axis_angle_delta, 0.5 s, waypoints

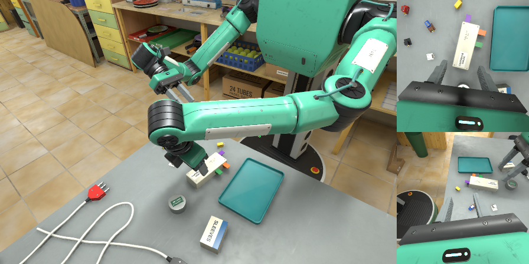R 602 -67 150, -14 82 -55, 93 30 21, 45. L 724 118 98, -33 -12 -94, -11 99 -9, 68. Camera 942 447 560, -44 -60 -67, -77 64 -6

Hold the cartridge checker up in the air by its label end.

right position: 0.0 -0.1 0.0
left position: 1.3 -1.2 -1.8; rotation: 0.72 -0.12 -0.69 7.1
